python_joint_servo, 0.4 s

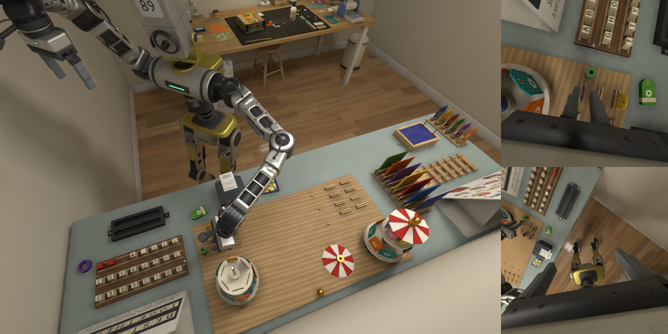R joints 154 1 -130 47 -22 115 -143, 398 -67 565, 0 0 -100, 0 -100 0, 110. L joints 72 65 -83 78 -80 59 -37, 530 380 86, 30 -29 -91, -70 -71 0, 20. Torso joints 468. Base. Camera 682 620 921, -51 -27 -82, -44 90 -2
right.servo_j([2.692, 0.021, -2.263, 0.813, -0.393, 2.010, -2.494])
right.gripper.move(0.110)
left.servo_j([1.264, 1.137, -1.455, 1.357, -1.400, 1.023, -0.653])
left.gripper.move(0.020)
torso.move(0.468)
base.move(0.000, 0.000, 0.000)

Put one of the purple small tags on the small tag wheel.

right.servo_j([2.691, 0.021, -2.264, 0.812, -0.393, 2.010, -2.494])
left.servo_j([1.252, 1.132, -1.456, 1.350, -1.399, 1.012, -0.661])
